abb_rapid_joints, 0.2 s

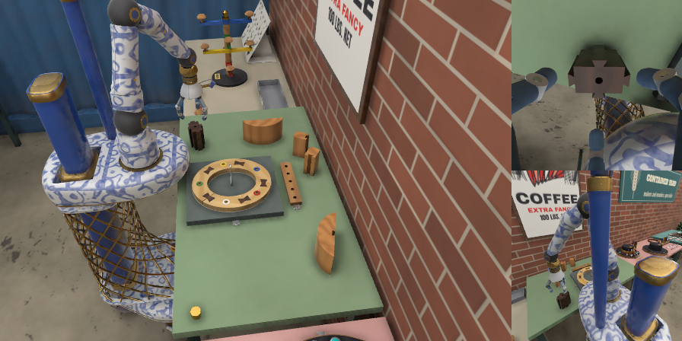R joints -68 10 -18 132 6 38 150, 261 252 164, 0 1 -100, -24 -97 -1, 88, tips 0 -52 147, 45 26 146, -45 26 146. Torso joints 584. Base. Camera 355 -1145 1068, 8 74 -67, 99 -13 -2
MoveAbsJ [-68.0,10.4,-17.9,132.3,5.6,37.7,150.0], vmax, fine, tool0;
g_MoveTo 87.6;
Set_thumb [0.0,-51.8,146.8];
Set_index [44.5,26.2,146.5];
Set_middle [-45.0,25.7,146.5];
Set_torso [583.7];
Set_base [0.0,0.0,0.0];

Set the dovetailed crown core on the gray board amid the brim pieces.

MoveAbsJ [-66.8,13.7,-17.2,133.8,7.8,33.1,147.7], vmax, fine, tool0;
g_MoveTo 87.9;
Set_thumb [0.0,-52.3,146.9];
Set_index [44.6,26.4,146.4];
Set_middle [-45.7,25.7,146.6];
